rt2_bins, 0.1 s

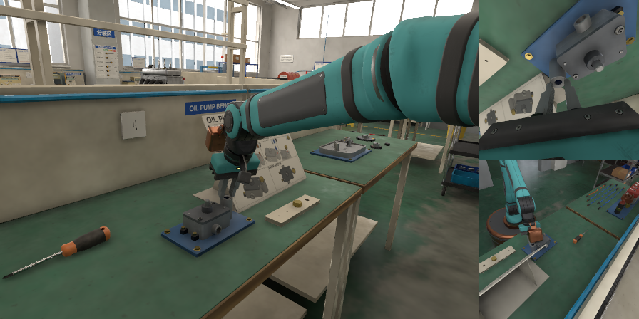R 707 -367 87, 36 -20 -91, 49 87 0, 21. Camera 289 212 390, 53 -80 -28, -83 -56 4

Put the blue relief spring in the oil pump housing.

0 128 128 128 128 128 128 192
